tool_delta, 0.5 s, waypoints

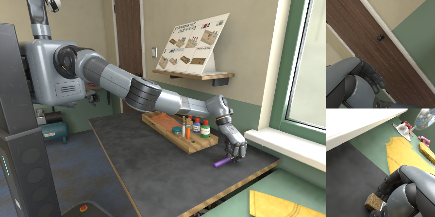R 283 399 631, -6 100 3, 52 6 -85, 22, tips 17 25 123, 25 63 124, 6 63 124, -13 40 67. L -493 324 1233, 12 86 49, -21 50 -84, 25, tips 17 -26 123, 25 -67 124, 6 -67 124, -14 -67 121. Camera 417, 0 29 96, 100 1 0

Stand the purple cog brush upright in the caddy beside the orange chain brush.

R500500500500500500483t502522494i499490497m500491496r500500495 L500500500500500500499t500500500i501499500m500500500r500500500
